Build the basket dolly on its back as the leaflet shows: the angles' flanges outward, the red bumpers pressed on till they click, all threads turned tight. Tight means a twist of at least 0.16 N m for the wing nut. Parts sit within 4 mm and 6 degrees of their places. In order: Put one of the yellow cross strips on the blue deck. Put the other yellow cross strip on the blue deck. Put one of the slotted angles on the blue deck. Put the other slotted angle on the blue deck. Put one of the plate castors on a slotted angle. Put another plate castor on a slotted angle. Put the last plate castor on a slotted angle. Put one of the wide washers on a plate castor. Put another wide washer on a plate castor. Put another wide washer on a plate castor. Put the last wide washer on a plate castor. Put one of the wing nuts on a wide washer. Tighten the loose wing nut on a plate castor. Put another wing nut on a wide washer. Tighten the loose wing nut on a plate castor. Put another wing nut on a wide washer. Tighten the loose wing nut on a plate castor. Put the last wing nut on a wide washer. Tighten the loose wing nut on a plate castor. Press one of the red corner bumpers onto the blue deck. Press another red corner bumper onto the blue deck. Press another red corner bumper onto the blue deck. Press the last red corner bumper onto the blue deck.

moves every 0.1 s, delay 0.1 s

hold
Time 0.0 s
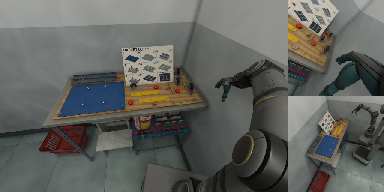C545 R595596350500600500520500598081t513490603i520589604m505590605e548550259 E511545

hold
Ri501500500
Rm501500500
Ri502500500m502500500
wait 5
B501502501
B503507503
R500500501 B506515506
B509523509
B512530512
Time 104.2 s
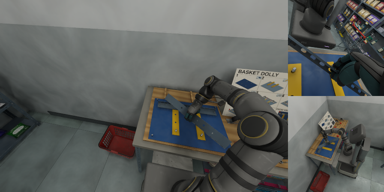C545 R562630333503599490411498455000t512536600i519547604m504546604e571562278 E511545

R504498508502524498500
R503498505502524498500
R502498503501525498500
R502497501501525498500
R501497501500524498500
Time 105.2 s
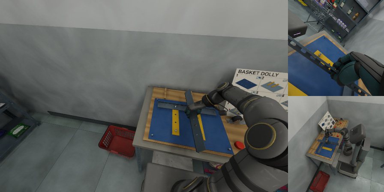C545 R564630337502599490404505529000t512536600i519547604m504546604e564555268 E511545

R501498500500524498500
R500498500500524498500
R500497500499524498500
R500497500499524498500
R501498500499525499500
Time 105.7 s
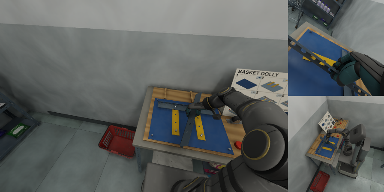C545 R564630337501599489422508562000t512536600i519547604m504546604e556551263 E511545

R501499500499525499500
R501499500499524499500
R500499500499524498500
R500501500499524498500
R500502500498524499500
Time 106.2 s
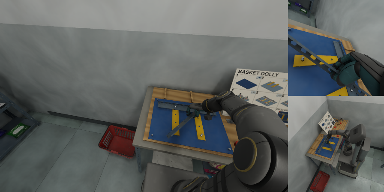C545 R564631337499599487452511587000t512536600i519547604m504546604e547549258 E511545

R501503501498524499500
R501504501498524499500
R501505501498524499500
R501506500498524499500
R501506500498524500500
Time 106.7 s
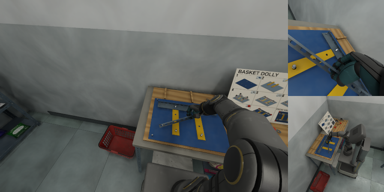C545 R564633337495599485488514598000t512536600i519547604m504546604e541549255 E511545

R501506500499524500500
R501505500499524500500
R501503500498521500500
R501501500498516500500
R501500500499509500500
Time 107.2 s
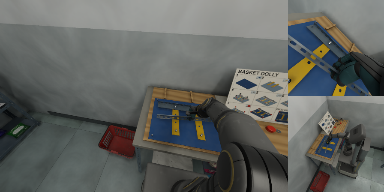C545 R564636337490598485524517596000t512536600i519547604m504546604e538549254 E511545

hold
hold
hold
R501505501
R500512501
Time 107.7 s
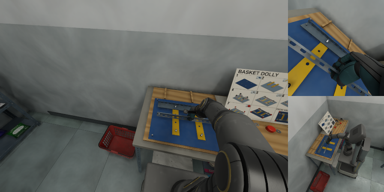C545 R564637336488598485531518593000t512536600i519547604m504546604e537549254 E511545

R500518501
R500518501
R501515500t502516494i496478487m499483486
R501512500
R501509500
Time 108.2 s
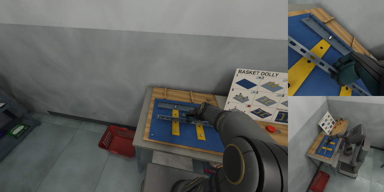C545 R564644337488598485531518593000t512536600i519547604m505546604e543549257 E511545

R500506501
R500503501
hold
hold
hold
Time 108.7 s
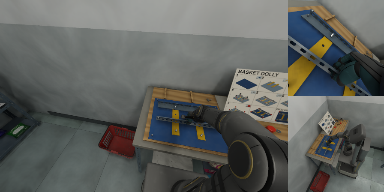C545 R564648337488598485531518593000t512536601i519547604m505546604e546549259 E511545

R500500500t502512495i497483491m499487490
Rt501504498i499494497m500495497
Rt500499500i500501500m501500500
Rt500499500m501501500
Rt500498501i500502500m500502500
Rt500497501i500502500m500503500
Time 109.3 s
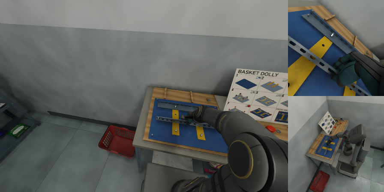C545 R564648337489598485531517593001t512535600i520549604m506547604e546549259 E511545

Rt500493502i500506501m500508500
Rt500482503i500515501m500518501
Rt500479503i500519501m500520501
Rt500485502i500519501m499518501
Rt500496501i501515501m499514501
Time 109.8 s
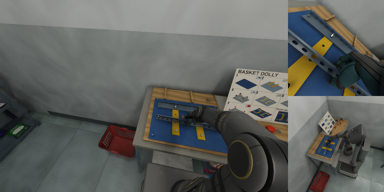C545 R564647337489598486531517593027t512519604i519558604m505559604e546549259 E511545

Ri501512500
Rm500508502
R502503501499501500500i502510501
Ri502508501m501506502
R502502502m501506503
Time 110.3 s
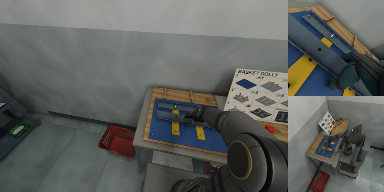C545 R564647337489598486531517593039t512515605i519567604m505566604e546549259 E511545

Ri501507501m501505503
R501502502i501506501
R501502502i501505501m501506502
R501502502i501504501m501506502
R501502502i501503501
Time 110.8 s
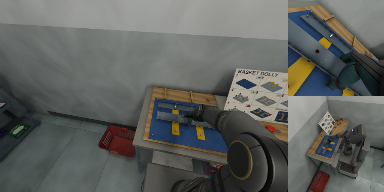C545 R564647338489598486532517593039t512515605i520567605m505565605e546549259 E511545

R501501503m500505502
Ri500503500
hold
Ri500501500
Ri500499500
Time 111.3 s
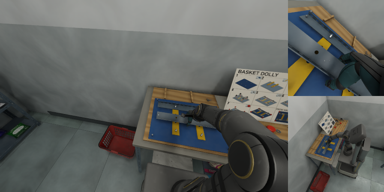C545 R564646338489598485532518593039t512515605i520568606m505564606e546550259 E511545

hold
Ri500498500
Rt500497500i500501500m500509501
R500502501500499500500t500491500i500507500m500516500
Rt500486500i500515499m501524498
R501501503501498499500t500485500i499519498m501529497
R502502504501498499500i499518497m501527496
R502502505502497499500i499510498m500521497
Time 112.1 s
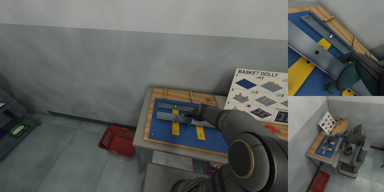C545 R564646339490598486531517594065t512502605i520582605m506578605e546550259 E511545

R501502505502497499500i500498501
R501501506502496498500i500493502m500508499
R501501506502496498500i500492502m500501501
R501500506503496498500m500495502
R501499506503496498500m500487503
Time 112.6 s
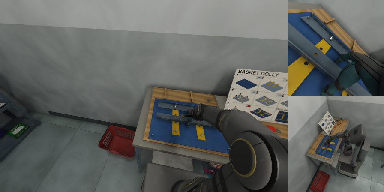C545 R565647341493599489527513596081t512497605i519584605m506597602e548550260 E511545

R501499506503496498500m500487502
R502500506503496498500
R502500505503497498500
R502500505502497498500m500498500
R501499504
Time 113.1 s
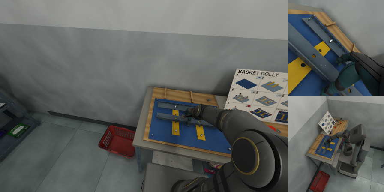C545 R565646343497600493521507597073t512497605i519582606m505583605e549550260 E511545

R501499503501498499500
R501500502
hold
hold
hold
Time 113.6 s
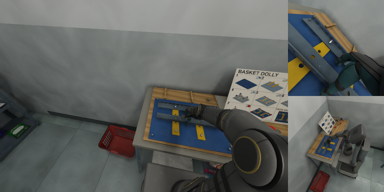C545 R566646345499600495519505598073t512497605i519582606m505582605e550550261 E511545

R500493498502500500500t500502500i501498500m500497500
R499489495t500507500i501493500m500491500
R499488489503500499500t500511500i500489500m500488500e468497489
R499491486503501499500t500510500i500489500m500488500e464499490
R500495485t500510500i500489500m500488500e467500490
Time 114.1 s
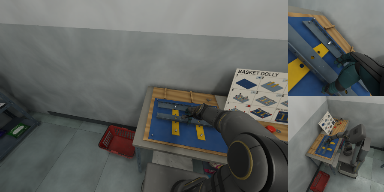C545 R565643343499600497519503598059t512503605i520575606m505574605e544549258 E511545

R498496486502500500500t500510500i500489500m500488500
R499497491t500509500i500488500m500490500
R500498495501500500500t500510500i500494500m500495500
Rt500500499m500499500
Rt501510497i499493498m500494498
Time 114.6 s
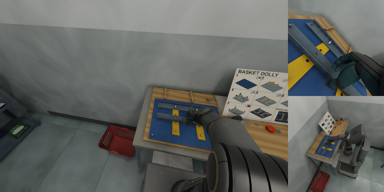C545 R565642338500600500519500598028t512517605i520559606m505558605e534550255 E511545

Rt500502500i500498500m500499500
Rt501509499i500495499m500497499
R500500501t502521494i499490497m499491497
Rt500502500i500499500m500499500
Rt499493502i500505501m500504502
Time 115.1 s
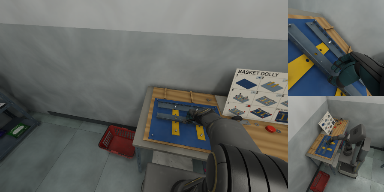C545 R565642338500600500520500598010t514529603i520552604m505553604e534550254 E511545

hold
hold
R501505500
R501510500
R501511500
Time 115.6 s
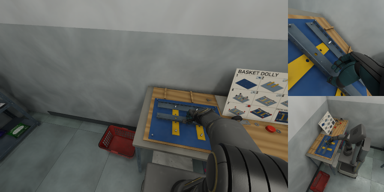C545 R565642338500600500520500598021t512522605i520556605m505556606e534549255 E511545

R501509501
R501505501
R501503500
R501501500
hold
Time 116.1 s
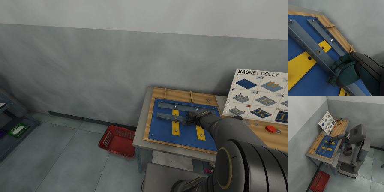C545 R565646338500600500520500598022t512522605i520556605m505556606e538549256 E511545

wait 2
Rt500504500i500498500m500497500
Rt500506500i500496500m500495500
Rt500506500i500496500m500495500
Rt500506500i500496500m500495500
Rt500505500i500496500m500495500
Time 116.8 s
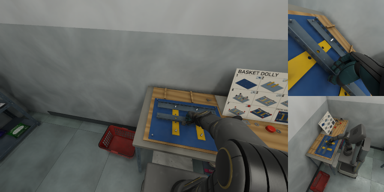C545 R565646338500600500520500598013t513527605i520553605m505552605e539549256 E511545

Rt500505500i500495500m500495500
Rt500505500i500495500m500495500
Rt500506500i500495500m500495500
Rt500501500i500495500m500495500
Rt500502499i500496500m500499499
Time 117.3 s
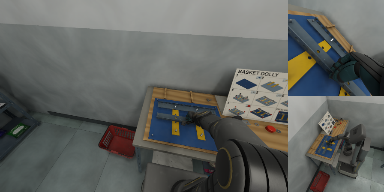C545 R565646338500600500520500598001t513533605i520547605m505546606e538549256 E511545

Rt503524489i498491496m499490494
Rt506542473i495482490m498481487
Rt510549457i494475483m498475481
hold
hold
R501496501i494475484
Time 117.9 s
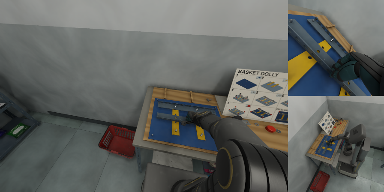C545 R565646338500600500520500598000t513536604i519544605m505544605e539549256 E511545

R501491501
R501486501
R501483500
R501486500t509546459i494474483m497474480
R501491500
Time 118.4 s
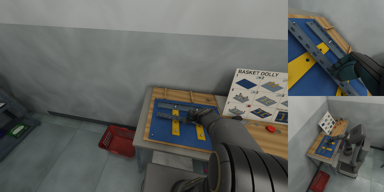C545 R565641338500600500520500598000t514538603i520546606m505545606e535549254 E511545

R500495500t508544461i493471481m497473478
R500497500
hold
B500501500
B500508500
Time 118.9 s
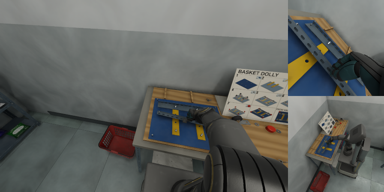C545 R565640337500600500520500598000t514538603i520547606m505545606e532550254 E511545

B500522500
Rt507543462 B500537500
B500549500
B500556500
B500558500
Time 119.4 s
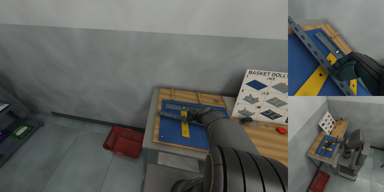C545 R565640337500600500520500598000t514538603i520547606m505545606e535550253 E511545

B500555500
B500548500
B500536500
B500521500
hold
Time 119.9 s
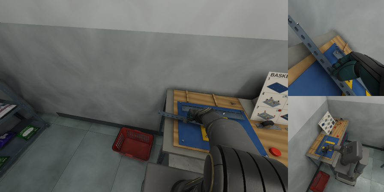C545 R566640337500600500520500598000t514538603i520546606m505545606e535550253 E511545

Rt507543463
hold
hold
hold
hold
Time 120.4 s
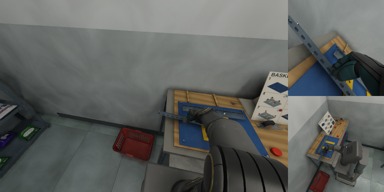C545 R565640337500600500520500598000t514538603i520546606m505545606e533550254 E511545

hold
R511495493
R523492486501500500500t506543464m497472477
R537489478
R545489473502500500500
R549488469
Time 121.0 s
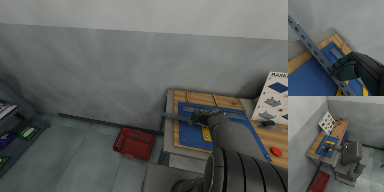C545 R572638333500600501520499598000t514538603i520546606m505545606e532550252 E511545

R550488466502500499500
R548488463
R545489461501500499500
R539493461
R533498464501500500500
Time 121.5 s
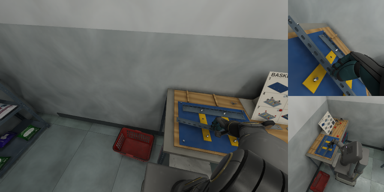C545 R593634318500600503520497598000t514538603i520546606m505545606e535549251 E511545

R522507474
R512514485
R504513494t506543465i493471480
hold
hold
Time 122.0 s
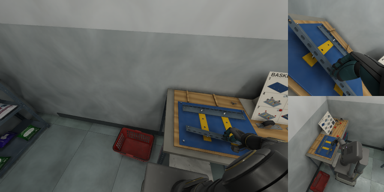C545 R602637307500600504520496598000t514538603i520546606m505545606e540549252 E511545

hold
R500495501
R500492501
R500491500502499499500
R500493500505499499500
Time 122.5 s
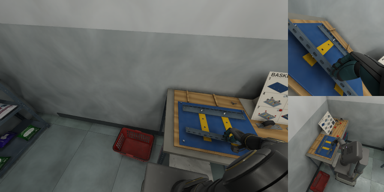C545 R602637307500600504519496598000t514538604i520546606m505545606e540549251 E511545

R500497499508498499500
R500500498511498499500
R500502497513497498500
R500502497514497498500
R500503497514496498500
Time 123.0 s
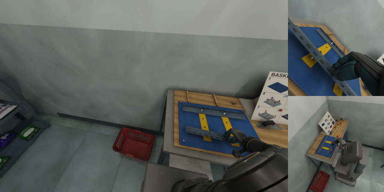C545 R602636307502599516516484597000t514538604i520546605m505545606e540549251 E511545

R500503497514496498500t505543465m497472476
R500503498513497498500
R500501498512498498500
R500500498509498499500
R500500499506499499500
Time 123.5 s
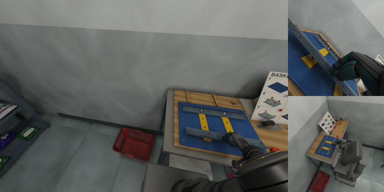C545 R602638306504593536511464593000t513538604i520546605m505545606e546549251 E511545

R500499499504499499500
R500499500
hold
R500499500501500500500
hold
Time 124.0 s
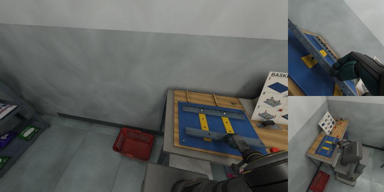C545 R602638306505591542509458590000t513538604i520546605m505545606e549549252 E511545

hold
Rt506542466m497472475
hold
hold
R500499501500500499500
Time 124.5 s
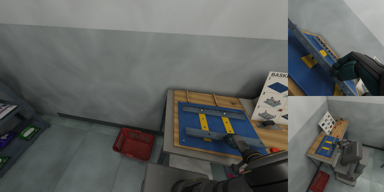C545 R602639306505591542509457590000t513538604i520546605m505545606e549549252 E511545

R500500501500500498500
R500501500501501497500
R500501500
R500502500
R501502500
